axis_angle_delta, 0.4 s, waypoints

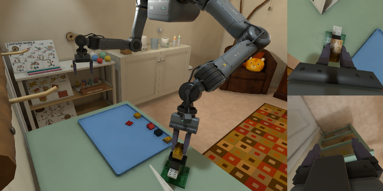R 497 -247 942, 5 5 -100, -100 2 -5, 94. L 319 587 896, 28 23 -93, 63 -78 0, 31. Base. Camera 669 964 1357, -42 -79 -45, -89 45 2

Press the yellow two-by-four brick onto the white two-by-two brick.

right position: 0.0 -0.1 0.0
left position: 0.0 0.0 0.1; rotation: -0.88 -0.47 0.03 0.1; gripper: 4.6
base: 0.0 0.0 0.0
